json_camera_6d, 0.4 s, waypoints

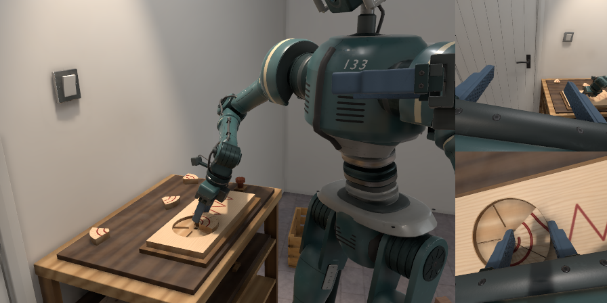R -76 181 1154, -36 82 44, 40 -29 87, 52. L 141 -71 437, -89 -4 46, 46 -8 89, 110. Base. Camera 591, -3 -95 -31
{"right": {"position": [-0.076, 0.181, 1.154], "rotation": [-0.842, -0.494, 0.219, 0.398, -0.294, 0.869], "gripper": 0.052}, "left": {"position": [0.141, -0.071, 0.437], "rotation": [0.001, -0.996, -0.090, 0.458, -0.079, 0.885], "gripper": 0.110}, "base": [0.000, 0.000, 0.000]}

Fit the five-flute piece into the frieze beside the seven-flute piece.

{"right": {"position": [-0.076, 0.180, 1.154], "rotation": [-0.839, -0.495, 0.225, 0.405, -0.293, 0.866], "gripper": 0.067}, "left": {"position": [0.141, -0.071, 0.437], "rotation": [0.001, -0.996, -0.090, 0.458, -0.079, 0.885], "gripper": 0.110}, "base": [0.000, 0.000, 0.000]}
